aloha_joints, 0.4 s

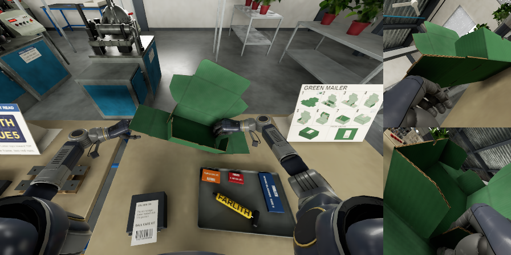R joints 45 50 -67 54 118 -76 -105, 546 -138 801, 20 54 -82, -3 84 55, 0, tips 16 40 124, 21 51 126, 6 51 124, -12 52 121, -28 51 110. L joints 76 54 -85 69 138 -69 -95, 502 257 861, 30 -63 -72, -32 65 -69, 36, tips 15 -21 124, 21 -72 125, 4 -73 125, -13 -73 122, -28 -75 109. Torso joints 520. Base. Head 0 50. Camera 109 1 1377, 64 0 -77, 0 -100 0
[1.333, 0.949, -1.487, 1.209, 2.412, -1.212, -1.663, 0.38, 0.015, -0.021, 0.124, 0.021, -0.072, 0.125, 0.004, -0.073, 0.125, -0.013, -0.073, 0.122, -0.028, -0.075, 0.109, 0.788, 0.864, -1.174, 0.948, 2.054, -1.320, -1.833, 0.00, 0.016, 0.040, 0.124, 0.021, 0.051, 0.126, 0.006, 0.051, 0.124, -0.012, 0.052, 0.121, -0.028, 0.051, 0.110, 0.520, 0.000, 0.000, 0.000, 0.001, 0.872]

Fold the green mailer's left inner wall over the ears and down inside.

[1.332, 0.951, -1.485, 1.210, 2.413, -1.209, -1.659, 0.38, 0.015, -0.021, 0.124, 0.021, -0.073, 0.125, 0.004, -0.073, 0.125, -0.013, -0.073, 0.122, -0.028, -0.075, 0.109, 0.803, 0.955, -1.315, 1.140, 1.832, -1.167, -1.581, 0.00, 0.021, 0.068, 0.110, 0.019, 0.029, 0.115, 0.005, 0.042, 0.119, -0.012, 0.050, 0.120, -0.025, 0.046, 0.108, 0.519, 0.000, 0.000, 0.000, 0.002, 0.871]
